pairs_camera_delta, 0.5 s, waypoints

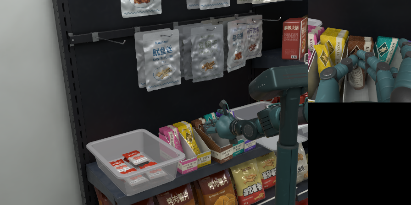R 224 95 1493, -53 2 85, 79 -36 50, 0, tips 0 -13 144, 35 77 145, 12 2 148, -12 2 146, -35 78 145. Camera 1785, -7 -95 -31

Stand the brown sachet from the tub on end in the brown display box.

grip=+12 thumb thumb_x=+0 thumb_y=-4 thumb_z=+0 index index_x=+0 index_y=+21 index_z=-12 middle middle_x=+0 middle_y=+13 middle_z=-2 ring ring_x=+0 ring_y=+13 ring_z=+0 little little_x=+0 little_y=+22 little_z=-13
